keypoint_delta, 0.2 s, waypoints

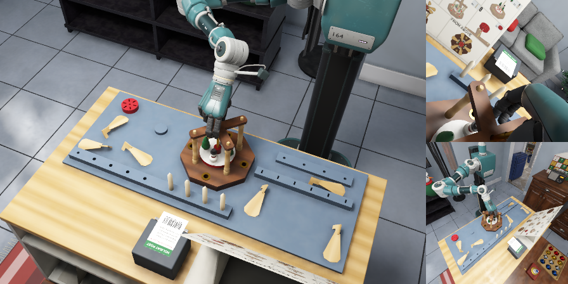R 24 970 846, -4 100 1, -39 0 -92, 48, tips 15 13 124, 23 76 125, 7 75 126, -10 43 56, -22 42 51. Base. Camera 1948, 1 78 63, 100 -1 0

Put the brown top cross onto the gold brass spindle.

R500500500502501505498501496t500497500i500503500m500503500r500499500l500500500 B500500500
